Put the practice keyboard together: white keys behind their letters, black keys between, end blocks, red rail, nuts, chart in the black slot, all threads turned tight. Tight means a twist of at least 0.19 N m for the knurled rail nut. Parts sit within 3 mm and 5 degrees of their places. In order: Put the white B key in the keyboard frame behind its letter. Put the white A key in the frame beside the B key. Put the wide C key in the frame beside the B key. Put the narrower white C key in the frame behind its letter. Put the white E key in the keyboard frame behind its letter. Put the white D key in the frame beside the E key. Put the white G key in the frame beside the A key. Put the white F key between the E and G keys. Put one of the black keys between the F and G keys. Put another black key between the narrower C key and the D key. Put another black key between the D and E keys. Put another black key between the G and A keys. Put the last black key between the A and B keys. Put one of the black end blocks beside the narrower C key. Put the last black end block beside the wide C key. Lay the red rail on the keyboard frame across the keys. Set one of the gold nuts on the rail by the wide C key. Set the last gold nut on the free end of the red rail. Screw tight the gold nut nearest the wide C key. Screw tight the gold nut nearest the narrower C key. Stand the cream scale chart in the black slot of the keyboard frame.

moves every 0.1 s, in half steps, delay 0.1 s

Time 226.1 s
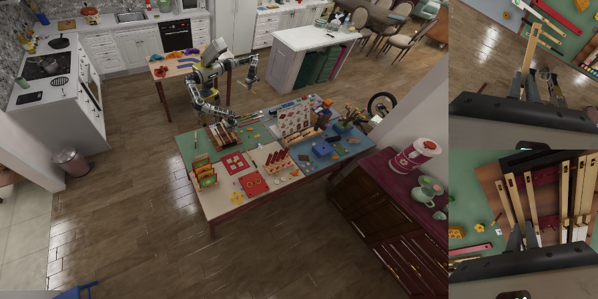C553 R523834550500600500409500459011e454760561 L570783648500600500422500437011e585739718

R500508500
R500508500
R500510500
R500510500
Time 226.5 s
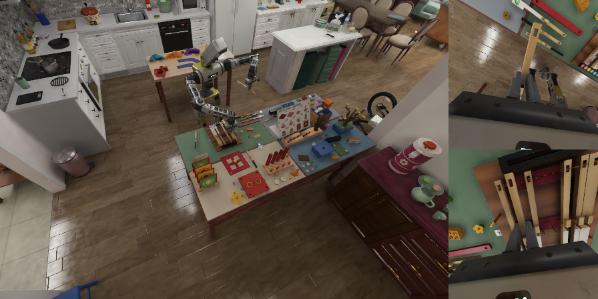C553 R523836550500600500409500459011e454761561 L570783648500600500422500437011e585739718

R500510500
R500508500
R500508500
R500510500
